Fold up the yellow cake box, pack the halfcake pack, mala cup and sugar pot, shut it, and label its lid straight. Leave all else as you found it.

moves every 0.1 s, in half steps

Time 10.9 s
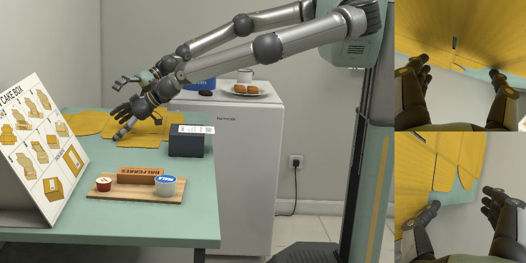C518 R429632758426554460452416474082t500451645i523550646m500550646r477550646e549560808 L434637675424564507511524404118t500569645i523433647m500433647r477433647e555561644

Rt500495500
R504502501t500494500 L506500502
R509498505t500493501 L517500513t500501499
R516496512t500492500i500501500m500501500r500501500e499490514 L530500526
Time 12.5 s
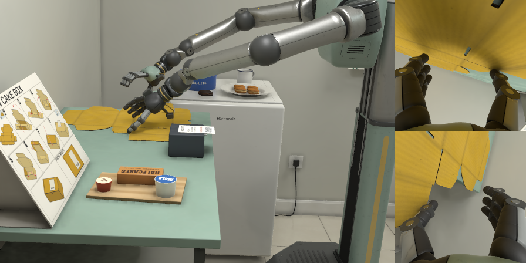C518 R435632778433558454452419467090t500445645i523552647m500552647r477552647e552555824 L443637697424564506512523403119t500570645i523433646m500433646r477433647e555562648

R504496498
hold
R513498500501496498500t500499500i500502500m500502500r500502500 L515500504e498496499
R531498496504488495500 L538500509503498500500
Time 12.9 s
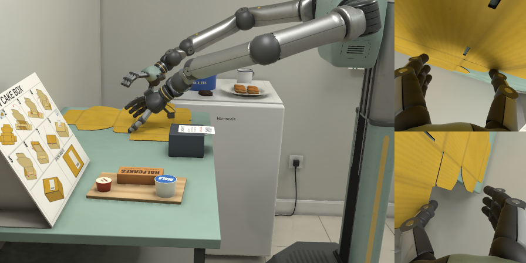C518 R437632778434559453452420466090t500445645i523553647m500553647r477553647e553554825 L444637698424564506512523403118t500568646i523433646m500433646r477433647e555561647

R544496499505484494500t500498500i500503500m500503500r500503500e502476517 L553502513
R549494505505482494500 L556502516
R551494509504482495500t500497500i500503500m500503500r500503500 L555502514t500499499
R552496505504482495500t500498500i500502500m500502500r500502500 L554502512t500500499
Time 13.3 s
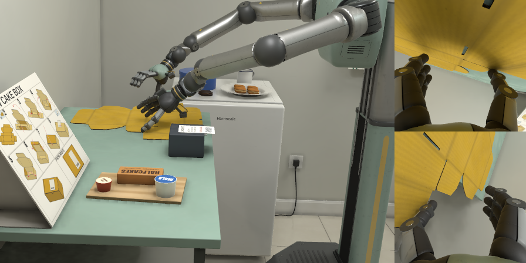C518 R447631779443564447453423457095t500443645i523556647m500556647r477556647e555548832 L456637701424564506512524404116t500566646i523433646m500433646r477433647e557561641

R553498500504482495500t500498500i500502500m500502500r500502500 L554502506t500501499
R554496496505482496500t500498500i500502500 L553502503t500502499
R556496493505482496500t500497500i500502500m500502500r500502500 L553502500
R556496493504480495500i500502500m500502500r500502500 L554502499t500503499e511498479
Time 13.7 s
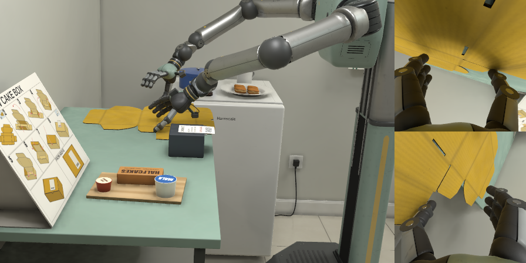C518 R459631778453567443458426448099t500441645i523558647m500557647r477557647e558544839 L467637702424564506512524404116t500567645i523433646m500433646r477433647e560562635

R556496496504480495500t500497500i500502500m500503500r500503500 L556502500
R556496496504480498500i500502500 L556502500t500503499
R556498496504482498500t500497500i500502500m500502500r500502500 L556502500
R556498496502484497500t500498500i500502500e514500521 L556502500t500503500
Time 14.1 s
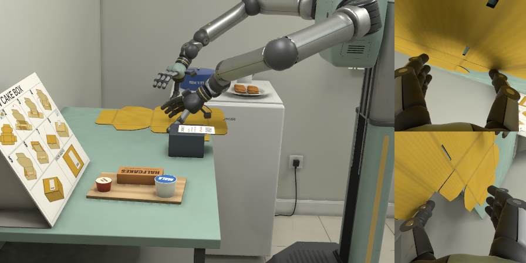C518 R472631777463570439464428440104t500438645i523560647m500560647r477560647e561540844 L478637703424564506512524404118t500568645i523433646m500433646r477433647e563562630

R554498499501490498500m500501500r500501500e519506527 L553502500
R550498501e521506529 L548502499
R536496500500498500500 L537502501
L518502499
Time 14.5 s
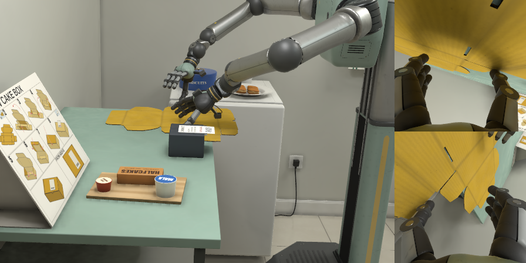C518 R481631777465570438466428439105t500438645i523561647m500560647r477560647e566540850 L487637703424564506512524404120t500570645i523433646m500433646r477433647e566563626

L505502496
hold
R501498498
hold
Lt500500499
R504496498
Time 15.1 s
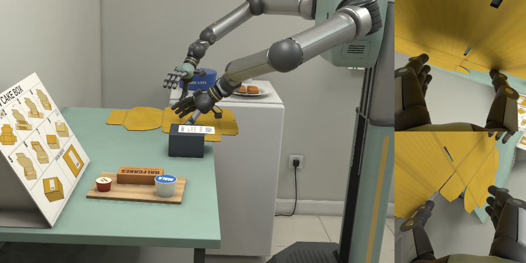C518 R481631777465570437466429439105t500438645i523561647m500560647r477560647e566540850 L487637703424564506513524404119t500570645i523433646m500433646r477433647e566563626

hold
R502496497
Lt500500501
hold
R501496498t500503500i500499500m500499500r500499500 L507498500
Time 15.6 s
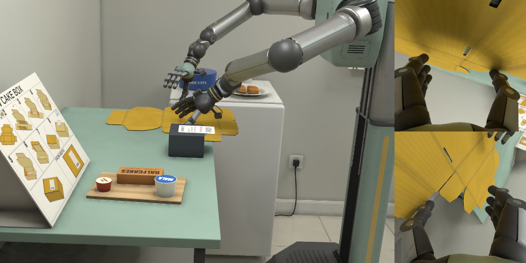C518 R481631777465570437466429439105t500438645i523561647m500560647r477560647e566540850 L487637703424564506512524404119t500569645i523433646m500433646r477433647e566563626

R497486500498498506500 L525478510500500500500
R493476502494498511500t500508501i500497501m500497501r500497501 L547460521496500499500
R488478503491498511500t500502500i500498500m500498500r500498500 L568468533494498501500e495518516
R480488500491496511500t500503500i500496500m500496500r500496500 L587490542494498501500e496540528
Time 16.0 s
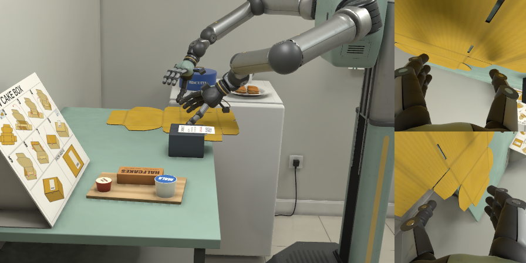C518 R479627777462565434471424441098t500442645i523559647m500558647r477558647e568540852 L496632707424565504513521403119t500569645i523433646m500433646r477433646e566565627

R475500496493496510500 L591500545493498500500
R472506494493498510500i500497500m500496500r500496500 L588502543493500500500
R475506493494498511500t500502500i500496500m500496500r500496500 L579502538494500501500
R478504493495498509500m500496500r500496500 L573500536496498502500e573630553
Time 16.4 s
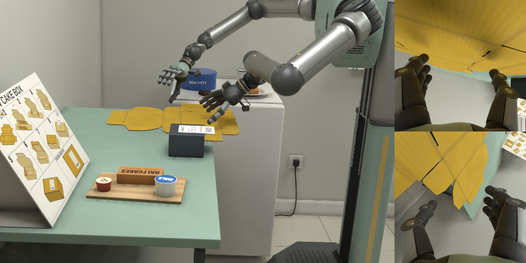C518 R472628776459559430478420445093t500444645i523555647m500554647r477554647e566545849 L515632717424565501513517402119t500569645i523433646m500433646r477433646e573586636

R480504493494498508500t500504500i500496500m500496500r500496500 L571500532496498502500e579608545
R475506493493498510500i500496500m500496500r500496500 L577504534494498501500e567578541
R470506492491496511500t500505500i500496500m500496500r500496500 L574510535494498501500e543550539
R466508492493496512500t500507500i500496500m500496500r500496500 L549528522
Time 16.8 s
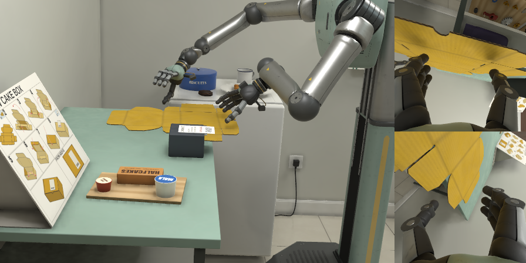C518 R466629775457552426485415449085t500447645i523550647m500549647r477549647e563551845 L531634724424565498514513402119t500569645i523433646m500433646r477433646e588606646

R468510493493498512500t500504500i500496500m500496500r500496500 L517542508
R466508492491498511500t500506500i500496500m500496500r500496500 L501542498
R470508487493498510500t500502500i500496500m500496500r500496500 L499530494
R484502472t500502500i500496500m500496500r500495500 L501516496
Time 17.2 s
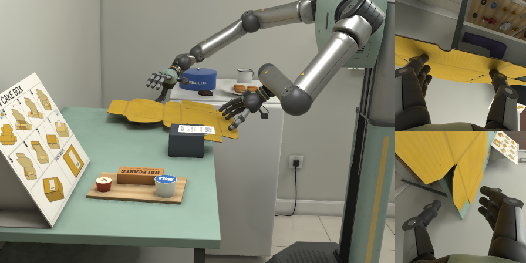C518 R458631773455544422493412453075t500452645i523546647m500545647r477545647e560559838 L533642725424565497514513402119t500569645i523433646m500433646r477433646e581600646

R496498456t500502500i500496500m500496500
R498494450t500503500 L504498498500500500500
R498498450t500503500i500498500 L503496500t500499499
R497498452t500503500 L502488501
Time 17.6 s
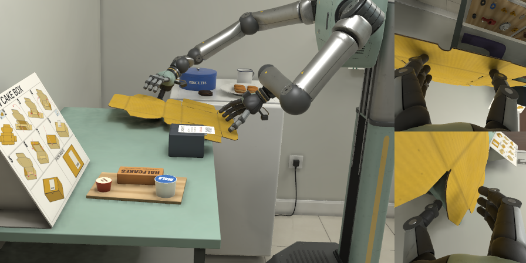C518 R457631763455544422494412454070t500454645i523542647m500542647r477542647e558560833 L533643725424565497514512402119t500569645i523433646m500433646r477433646e581600646

R499498456i500498500m500498500r500497500 L503480500
R500498474t500507499i500495499m500495499r500495499 L504476501
Rt500510499i500494499m500493499r500493499 L496474499
Rt500501500i500501500m500501500r500502500 L466472499
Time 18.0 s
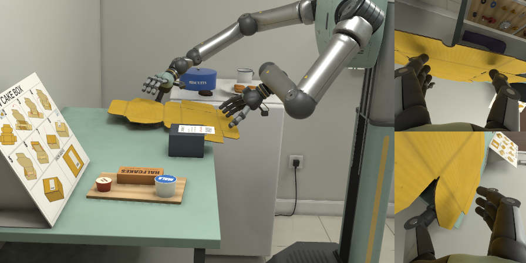C518 R456632757455544422494412454060t500460645i523538646m500537646r477537646e556561830 L532638725424565497514512402118t500568644i523433646m500433646r477433646e585603646

Rt500497500 L432472496
R503498500t500495500 L412482496
Rt500496500 L411496494
L434514494t500501501
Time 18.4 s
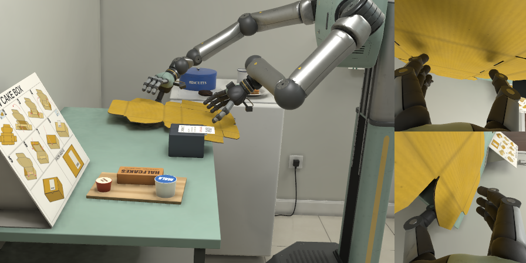C518 R456632757455544422494412454066t500457645i523541647m500540647r477541647e557561830 L515635725424565497514512402118t500568644i523433646m500433646r477433646e573593646

R503496500m500501500 L459526494
L484528495
L498526496
L505524496
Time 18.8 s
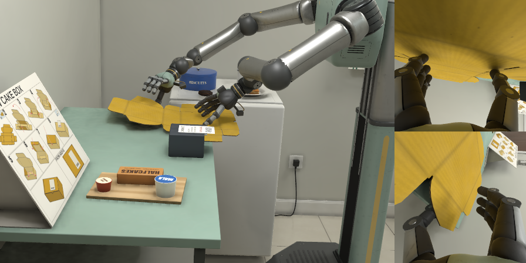C518 R457631758455543422494411454068t500455645i523541647m500541647r477541647e557561830 L509639724423563496514512402120t500570645i523432646m500433646r477433646e564581647

Rt500502500 Lt500498500
Li500501501
Li500502501
Rt500503500 Lt500499501
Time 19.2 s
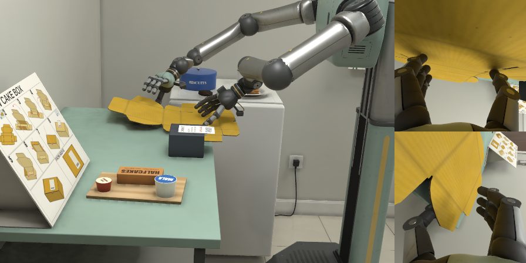C518 R456631758455543422494411454068t500455645i523541647m500541647r477541647e556561830 L509639724423564496515511402119t500569644i523431646m500433646r477433646e564581647

R501496496500498503500
R510486487501488511500t500504500 Li500504501
R520476480503478522500 Li500504502
R525472481502476527500t500504500e498488503
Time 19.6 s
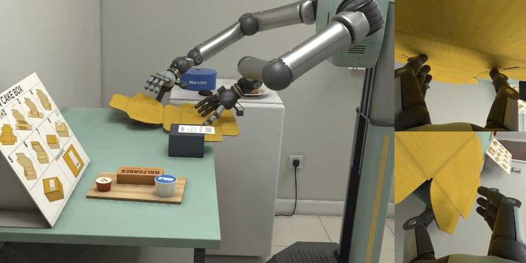C518 R459629756458540419506412453068t500455645i523541647m500541647r477541647e557560830 L509639724423564496515511402119t500570645i523431646m500433646r477433646e564581647

R526472490501476528500t500504500 Li500504502
R527474491501476528500t500505500 L504522498502502497500
R529478492504476528500 Lt500498501i500504501
R529480492506478528500 Li500505501
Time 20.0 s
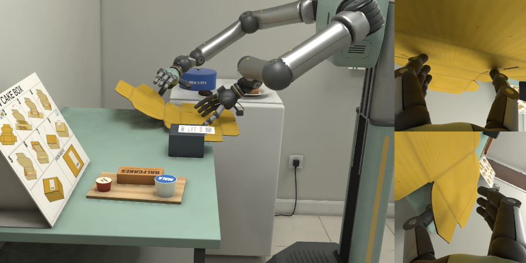C518 R465624755465533413533417455068t500456645i523541647m500541647r477541647e557558833 L509639724423564496515511402119t500570645i523431646m500433646r477433646e564581647

R529482492508478526500t500506500
R530484490508478526500
R531486489508478529500
R532488492508478529500 Li500506502
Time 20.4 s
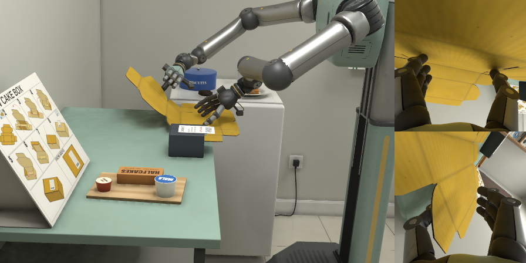C518 R471620754472532409557429458066t500457645i523541647m500541647r477541647e558555835 L509639724423564496515511402119t500570645i523431646m500433646r477433646e564582647

R532490494506478528500
R532492497506478528500 Lt500497501
R533494500506478528500 Lt500497502
R534498501506480528500 Li500507503
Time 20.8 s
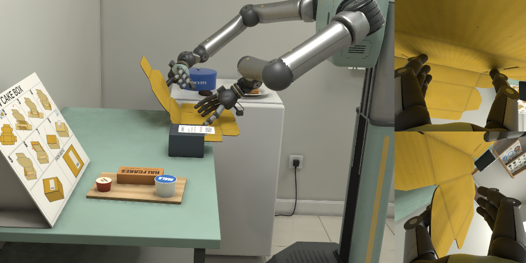C518 R478618755480531407577446465066t500458645i523541647m500541647r477541647e558551837 L509639724423564496515511402119t500570645i523431646m500433646r477433646e564582647

R534498501508482529500e508490516
R534500501510484530500e513492523
R534502501510484530500e511486521 Lt500497501
R533504503510484530500t500503500e508482516 Li500508502
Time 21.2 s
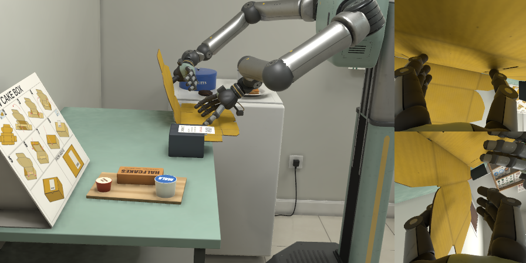C518 R485618755485533407591467473065t500458645i523541647m500541647r477541647e560548841 L509639724423564496515511402119t500569645i523431647m500433646r477433646e564582647

R533506503511484531500e511486519
R532508504511484529500e513488520
R532508504511484529500e512492517
R535510504511482529500t500503500e509486515 Li500509502
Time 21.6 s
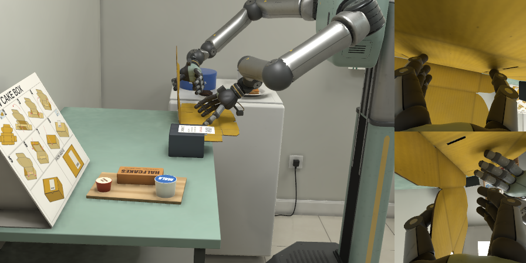C518 R493619757488537408598491483065t500458645i523541647m500541647r477541647e563545845 L509639724423564496515511402119t500569645i523431647m500433646r477433646e564581647

R536514505512482527500e507486510
R536516505515480527500t500502500e507484510
R538518507517478523500e509486512 Li500509502
R537518508516478522500e505488506
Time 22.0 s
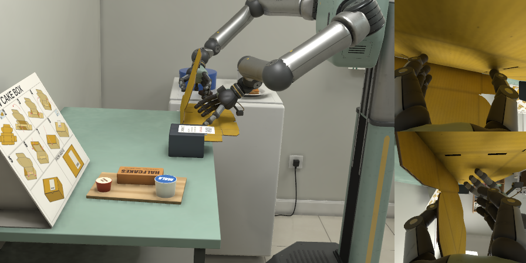C518 R501623759493545411599513499066t500458645i523541647m500541647r477541647e565542848 L509639724423564496515511402119t500570645i523432646m500433646r477433646e564582647

R537520508514476521500e504484505 Lt500496500i500510502
R535524510515474519500e500488500
R531524509514476518500e498492499 Li500510503
R518516503509486512500 Lt500496501e487476497
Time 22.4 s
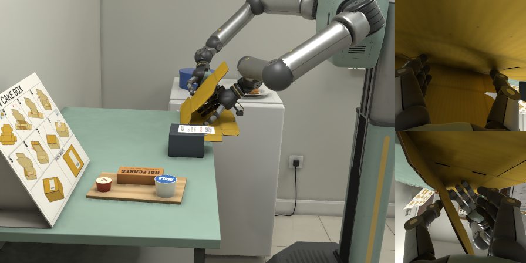C518 R509628761502553415594527519066t500457645i523541647m500541647r477541647e565539849 L509639724423564496515511402119t500570644i523431646m500433646r477433646e564582647

R501502498502498501500t500501500i500498500m500498500r500498500 Li500511503
R483488492495510491500t500503500i500499500m500499500r500499500e505514504 Lt500496502
R470480490489518484500t500506500i500497500m500497500r500497500e507530508 Li500512503
R463478489489522481500e506530505 Le488478496
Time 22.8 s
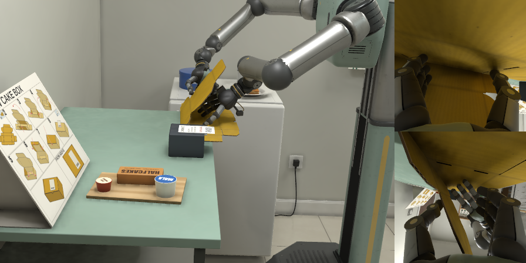C518 R506626760499551414596524513064t500459645i523540647m500540647r477540647e566542850 L509639724423564496515511402119t500570644i523432646m500433646r477433646e564582647

R461480488487522480500t500508499i500496500m500496500r500496500 Lt500495502
R460482489487520480500t500508499i500495500m500495500r500495500
R462486491487518480500t500509498i500495499m500495499r500495499 Lt500494503i500512504
R466488492489518481500t500509498i500494499m500494499r500494499
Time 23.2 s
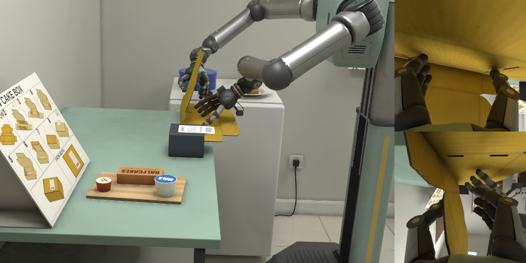C518 R498622758493543410600509496051t500466644i523535647m500535646r477535647e566547849 L509639724423564496515511402119t500570644i523432646m500433646r477433646e564581647

R473492492491514485500t500509498i500494499m500494499r500494499
R481494495493510490500t500509499i500494500m500494500r500494500
R488496496495506494500t500496502i500500501m500500501r500500501 Lt500494502i500513503
Rt500493502m500502501
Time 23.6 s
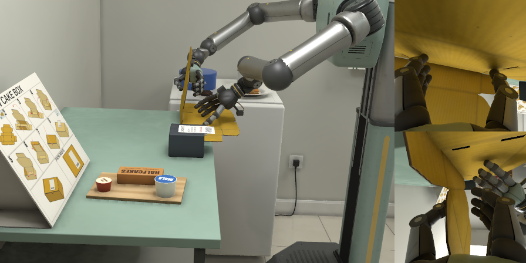C518 R493620757489539408599500488039t500472644i523529646m500529646r477529646e566551849 L509639724423564496515511402119t500570645i523432647m500433646r477433646e564581647

Rt500492502
Rt500494501
hold
hold
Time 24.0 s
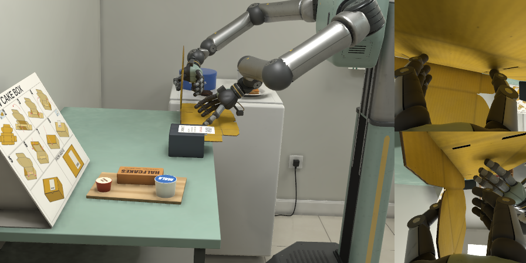C518 R493620757489539408599500488050t500464646i523531647m500531647r477531647e566551849 L509639724423564496515511402119t500570645i523432647m500433646r477433646e564581647

Rt500501500 Lt500493501i500513502
R497502498
R495504496t500502500 Li500514502
Rt500503500
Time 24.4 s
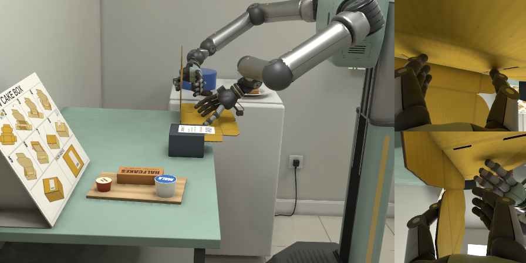C518 R493621757489539408599500488050t500463646i523531647m500531647r477531647e566551848 L509639724423564496515511402119t500570644i523431646m500433646r477433646e564581647

Rt500503499
Rt500503499
Rt500504499 Li500515504
hold
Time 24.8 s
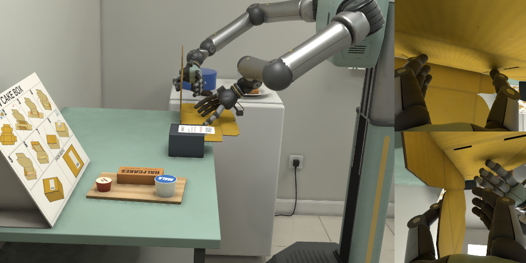C518 R493621757489539408599500488049t500465645i523531647m500531647r477531647e566551848 L509639724423564496515511402119t500570644i523431646m500433646r477433646e564582647

Lt500492503i500516504
hold
R500504497502498501500t500501500i500498500m500498500r500498500
R495520491510488507500t500504500 Li500516504
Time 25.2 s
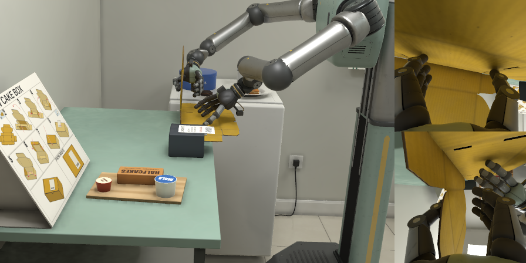C518 R493621757489539408599501489047t500466645i523531647m500531647r477531647e566551848 L509639724423564496515511402119t500570645i523432646m500433646r477433646e564582647

R491538483516478515500t500508498i500496499m500496499r500496499
R490544477520474520500t500515496i500493498m500493498r500493498 Li500516504
R493544480520474520500t500518495i500491498m500492498r500491498
R495542481518474519500t500512497i500495499m500495499r500495499 Li500517504
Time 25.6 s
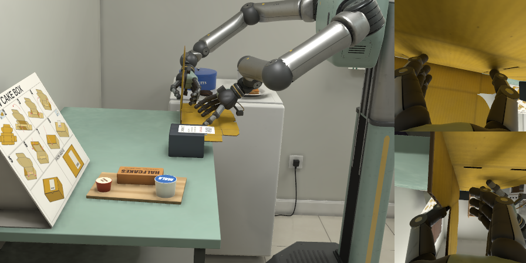C518 R491630754500550413599514508031t500476643i523524645m500525645r477524645e558550837 L509639724423564496515511402119t500570645i523432646m500433646r477433646e564582647

R497544480518474519500t500493503i500504502m500503502r500504502 Lt500491503
R499538482518478516500t500489504m500505502
R499528484514484511500t500489503
R499522492508492506500i500503501 Lt500491502
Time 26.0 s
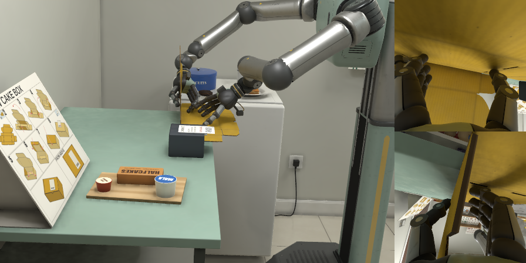C518 R491636751507560420593524527039t500470645i523526645m500527647r477527647e552548827 L509639724423564496515511402119t500569645i523432647m500433646r477433646e564581647

Rt500499500 Li500518504
Rt500502500i500504502
hold
Ri500504503
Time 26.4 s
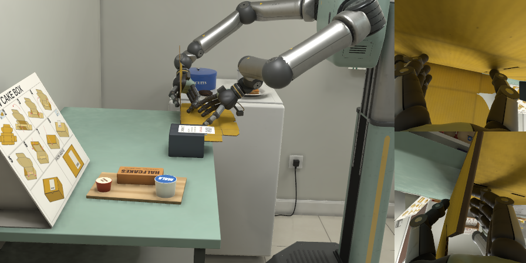C518 R491636751508560421593524528040t500470646i523526645m500528647r477528647e552548826 L509639724423564496515512402119t500570645i523432647m500433646r477433646e563580647

R500528497t500501499 Li500518503
R500532497i500505504
hold
R498532496i500506504 Lt500491502
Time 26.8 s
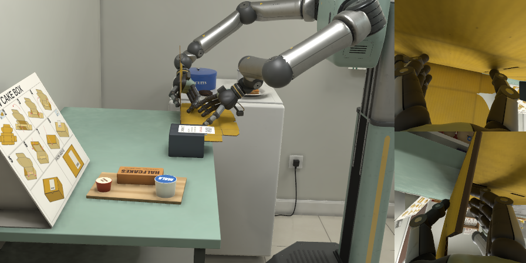C518 R491636751508560421593524528040t500470645i523525645m500528647r477528647e552548826 L509639724423563496514512402119t500569645i523433647m500433646r477433646e563579647

Ri500507504
Rt500501500i500508504
L506514499506500495500t500493501i500509501m500502500r500502500
R498536496i500509504 L513484503523492493500t500494502i500504501m500502501r500502501
Ri500509505 L521452509540486491500t500489503i500503501m500506502r500506502e546556483
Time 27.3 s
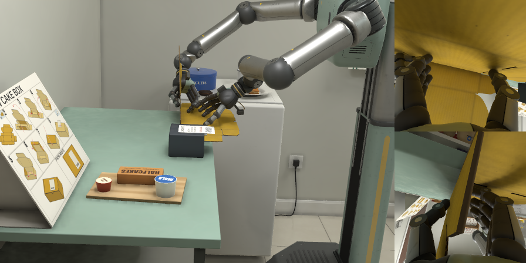C518 R490636751509560421593523528040t500470645i523527645m500528647r477528647e552548826 L510638724425566499517517403114t500566645i523440648m500434647r477434647e565582645

L533446523549482492500t500481503i500504501m500510502r500510502e555568497
L548466539550478491500t500477502i500509502m500513502r500513502e555572514
Ri500509505 L558480552550478491500t500508498i500496499m500496499r500496499e548558517
Ri500510505 L562486558552478492500t500511497i500496498m500495498r500495498e531532506
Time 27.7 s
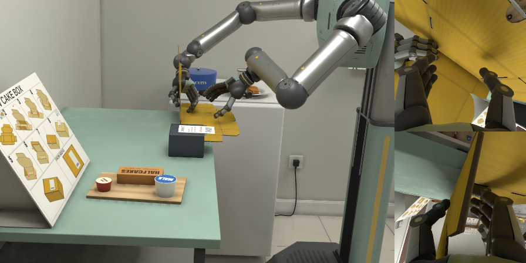C518 R490636751509560421593523528039t500471645i523526646m500528647r477528647e552548826 L520629733429569513533549419089t500550648i523443649m500443649r477443649e577597646

L561490555550478491500t500510497i500497498m500498498r500498498e506504492
Ri500511505 L563492556550480491500t500500498i500501499e479472484
L563494556550480491500t500495498i500503499m500503499r500503499e448440485
Ri500512505 L563498553550480491500t500495499i500504499m500504499r500504499e424414500
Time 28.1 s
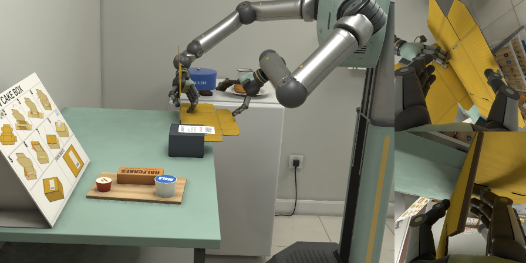C518 R490636751509560421593523528040t500471645i523526646m500528647r477528647e552548826 L535627746430566527548572450099t500558645i523441647m500442647r477442647e573593645

L547518541539486492500i500504500m500505500r500505500
L526542525525492494500t500499500i500505500m500506500r500506500
Ri500513505 L509556512514494495500t500497500i500505500m500506500r500506500
L500566500t500498500i500505500m500505500r500505500
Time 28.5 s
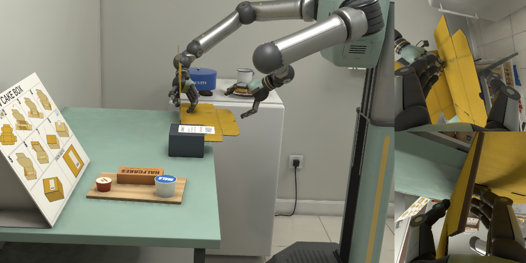C518 R490636751509560421593523528040t500471645i523526646m500528647r477528647e552548826 L542633753429561535554579471090t500555645i523447647m500448646r477448646e555568654

Ri500513505 L490566493502500497500t500496500i500505500m500506500r500506500
Ri500514505 L472540491t500494500i500505500m500506500r500506500
L462510491t500495500i500505500m500506500r500506500
L459498491498500499500t500493500i500505500m500505500r500505500e499490484
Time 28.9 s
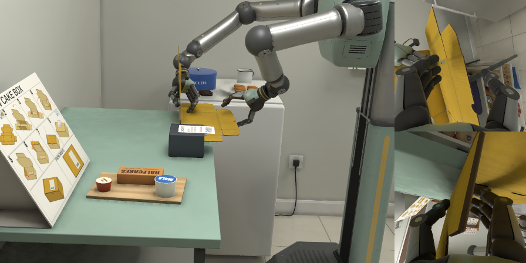C518 R490636751509560421593523528039t500471645i523527646m500528647r477528647e552548826 L537642752429561536555579472078t500550645i523452647m500454646r477454646e550558661

Ri500515505 L463492492t500496500i500505500m500505500r500505500
L482476497t500494500i500505500m500505500r500505500
L502462497t500496500i500505500m500505500r500505500
Ri500515505 L502454497t500494500i500505500m500505500r500505500
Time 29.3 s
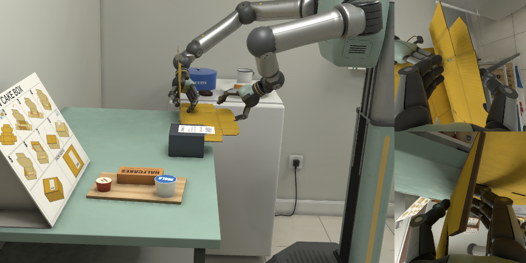C518 R490636751509560421593523528039t500471645i523527646m500528647r477528647e552548826 L534637752430562535555579472068t500546645i523458647m500460646r477460646e552559656

Ri500516505 L492452497502500501500t500502500i500505500m500505500r500505500
L482456497t500502500i500505500m500505500r500505500e508512476
L474460495502500501500i500505500m500505500r500505500e507506480
L465470493i500505500m500505500r500505500
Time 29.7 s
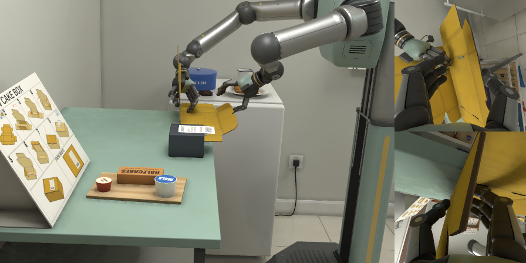C518 R490636751509560421593523528039t500471645i523527646m500528647r477528647e552548826 L531627751429561536554579472068t500551645i523464647m500466646r477466646e554563650

Ri500517505 L456480491500500503500i500505500m500505500r500505500
L449490491i500505500m500505500r500505500
L449500491502500507500i500505500m500505500r500505500
L450512492504500508500i500505500m500505500r500505500
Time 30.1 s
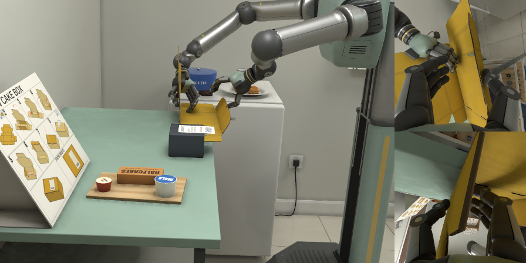C518 R490636751509561421593523528039t500471645i523526646m500528647r477528647e552548826 L523624750428559537553581473064t500553645i523469647m500471646r477471646e553558647

Ri500518505 L450522492504500511500i500505500m500505500r500505500e483446519
L452532491504500511500i500505500m500505500r500505500e481450531
Ri500519505 L456538489504500511500i500505500m500505500r500505500e482460539
Ri500523505 L467530490t500497501i500505500m500505500r500505500e488480531
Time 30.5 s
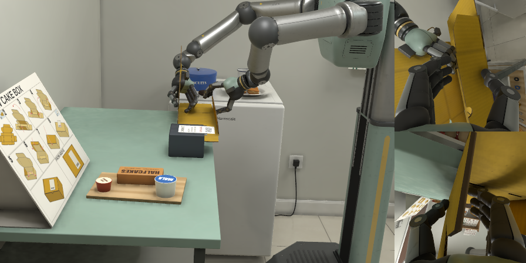C518 R489636751507561421593525528041t500469645i523520646m500528647r477528647e552549825 L516629750426554539549584476057t500552644i523475647m500477646r477477646e551550651

R510538497i500527505 L478510486t500493501i500501500m500501500r500501500
R512540497i500530505 L500472467t500490501i500501500m500501500r500501500
Ri500532505 L512446441500504507500t500489500i500501499m500499499r500499499
Rt500504500i500533504 L509448423498526503500t500489500m500501499r500501499e532428406
